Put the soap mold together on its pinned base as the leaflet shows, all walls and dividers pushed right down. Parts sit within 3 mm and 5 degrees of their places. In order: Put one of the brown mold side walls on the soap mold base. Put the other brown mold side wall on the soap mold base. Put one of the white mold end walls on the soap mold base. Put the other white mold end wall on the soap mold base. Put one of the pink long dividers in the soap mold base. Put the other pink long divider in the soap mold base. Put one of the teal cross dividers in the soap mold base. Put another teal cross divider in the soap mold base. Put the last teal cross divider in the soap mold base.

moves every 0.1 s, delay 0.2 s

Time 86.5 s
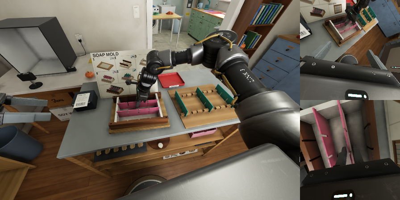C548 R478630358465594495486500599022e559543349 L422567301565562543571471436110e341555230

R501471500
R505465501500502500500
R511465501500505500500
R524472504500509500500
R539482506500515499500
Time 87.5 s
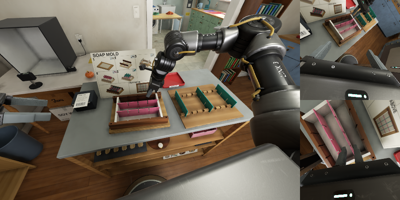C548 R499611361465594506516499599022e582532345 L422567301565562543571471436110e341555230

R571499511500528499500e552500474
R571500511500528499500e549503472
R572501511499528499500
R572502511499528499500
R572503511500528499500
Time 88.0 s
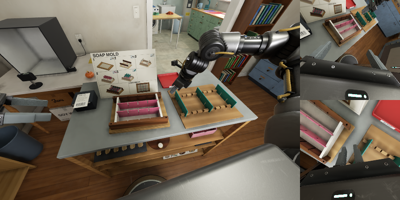C548 R535610368472594521560500580022e611534333 L422567301565562543571471436110e341555230

R571504511500527500500
R570504510500527500500e529509471
R563507509499524499500
R551510507500520499500
R535514505500514499500
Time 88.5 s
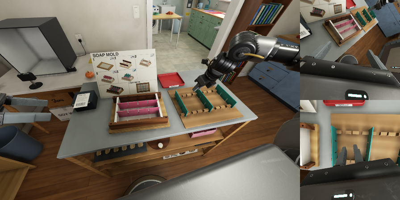C548 R571612373485594530591501542022e631540317 L422567301565562543571471436110e341555230

R519515503500508499500
R508514502
R502510501
R500506500
R500504500
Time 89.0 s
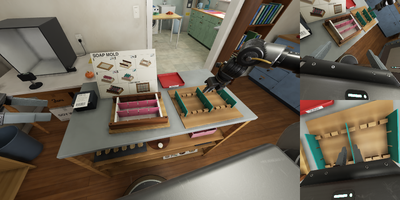C548 R587618376493594532598500522022e636544312 L422567301565563543571471436110e341555230

R500502500
hold
R499500500
hold
hold
hold
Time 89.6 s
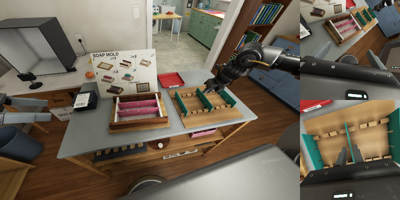C548 R588620376493594533598500522022e636545312 L422567301565563543571471436110e341555230

R500503500
R500507500
R500515500
R500521500
R500524500
R500524500
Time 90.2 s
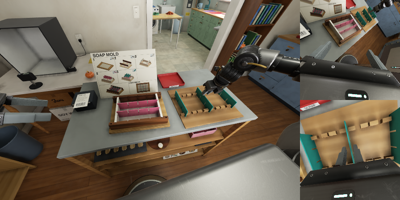C548 R588624376493594532598500522022e636546312 L422567301565562543571471436110e341555230

R500518500
R500511500
hold
R500502500
hold
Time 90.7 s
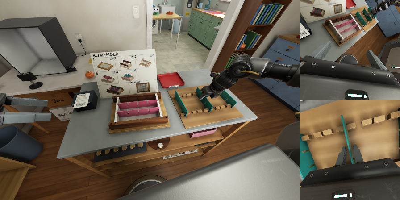C548 R587633376493594532598500522022e635550313 L422567301565563543571471436110e341555230

R500500500500500500478
hold
hold
hold
hold
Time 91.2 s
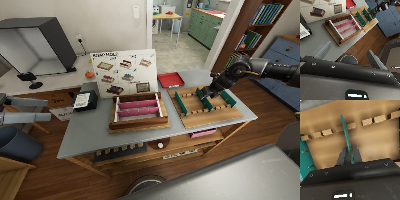C548 R587634376493594532598500522011e635550314 L422567301565563543571471436110e341555230

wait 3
R500495500
R500489500
R500478500
R500468499
R500460499e501483496
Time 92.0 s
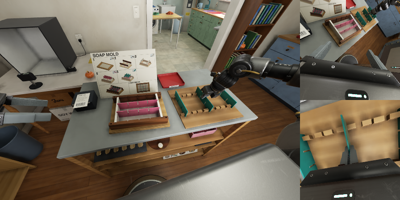C548 R587632376493594533598500522004e635549313 L422567301565563543571471436110e341555230

R498458499
R492461499500500500500
R484469497500501500500
R470479494e485481514
R456487491e477476521
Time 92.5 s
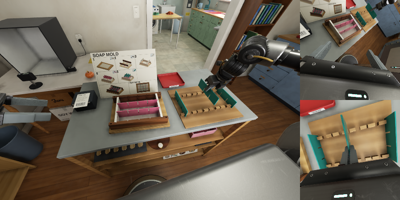C548 R586613376492594533598500522004e635542312 L422567301565562543571471436110e341555230

R444492488500501500500e466475529
R435495487e457472533
R432497486499501500500e449469534
R432497486499501500500e442471533
R432497485499502500500e439476531
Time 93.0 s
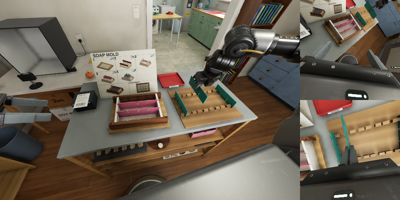C548 R564607371493594533598500520004e622531323 L422567301565563543571471436110e341555230

R432498485e435482528
R432500485500501501500e431485524
R433501486500501501500e430488518
R432502486500502500500e425484511
R433502485e423484504
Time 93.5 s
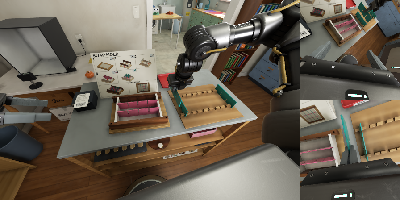C548 R529606363494594533598500517004e590519338 L422567301565563543571471436110e341555230

R433502485500501500500e426490500
R435503486500501501500e432499498
R444507488500501501500e442505497
R454509491
R471513494
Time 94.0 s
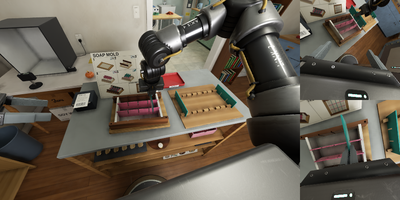C548 R492608355495594533599500514004e547515340 L423567301565562543571471436110e342555230

R484513497
R494511499
R498507499500501500500
R500504500
R500503500
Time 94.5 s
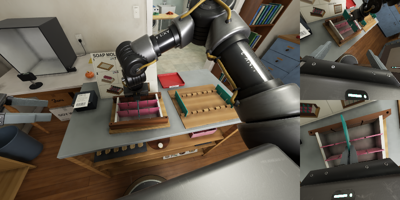C548 R481613353495594533599500514004e537519340 L422567301565563543571471436110e341556230

hold
hold
hold
hold
hold
hold
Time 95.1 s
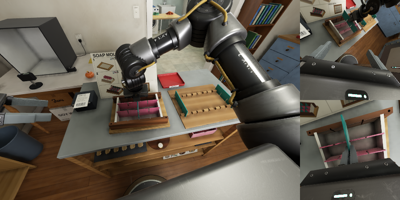C548 R481615353496594533599500513004e536520340 L422567301565562543571471436110e341556230

R500501500
R500502500
R500503500
R500504500
R500505500
R500505500
R500505500
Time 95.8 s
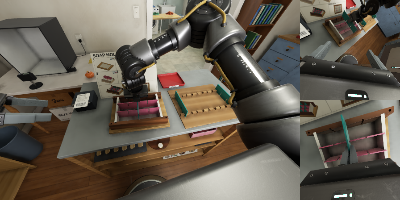C548 R481616353496594533599500513004e536521341 L422567301565562543571471436110e341556230

R500506500
R500506500
R500506500
R500499500
hold
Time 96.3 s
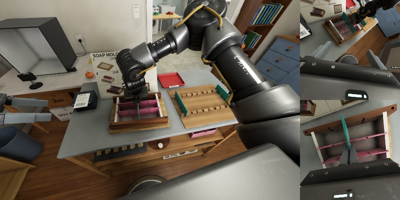C548 R481619353496594533599500514004e535524341 L422567301565562543571471436110e341556230

hold
hold
hold
hold
hold
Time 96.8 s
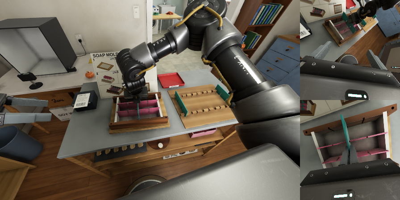C548 R481618353496594533599500513004e535523341 L422567301565562543571471436110e341556230

R500499500
hold
R500502500
R501505500
R500507500
R500506500501500500500
R500506500
R500505500
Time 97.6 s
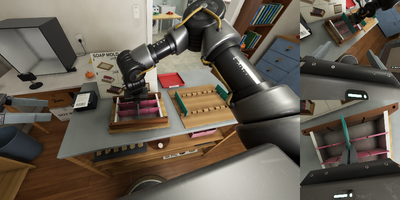C548 R481620353496594533599500513004e535525341 L422567301565563543571471436110e341556230

R500506500
R500506500
R500506500
R500506500
R500506500
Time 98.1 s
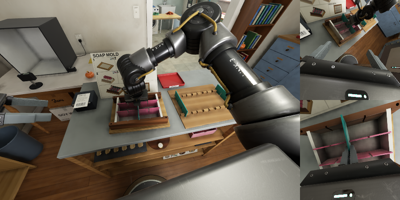C548 R481623353496594533599500514004e534526342 L422567301565562543571471436110e341556230

R500506500
R500506500
R500506500
R500506500
R500506500
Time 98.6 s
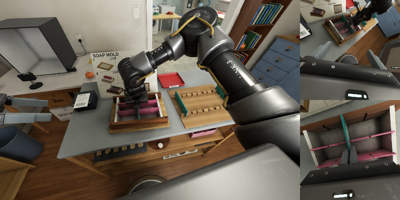C548 R481626353496594533599500514004e534529343 L422567301565562543571471436110e341556230

R500506500
R500506500
R500506500
R500506500
R500506500
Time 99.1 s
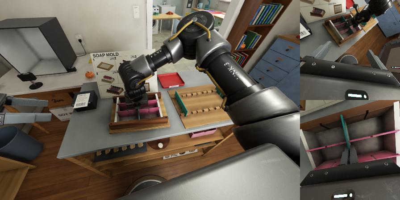C548 R481629353496594533599500514004e533531343 L422567301565562543571471436110e341556230

R500506500
hold
R500500500
hold
hold
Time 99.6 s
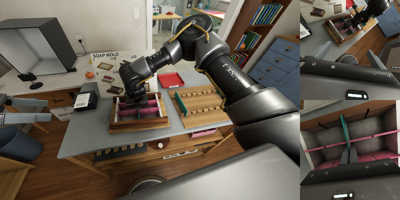C548 R480631353496594533599500514004e533532344 L422567301565562543571471436110e341556230

hold
hold
hold
R500500500500500500519
hold
hold
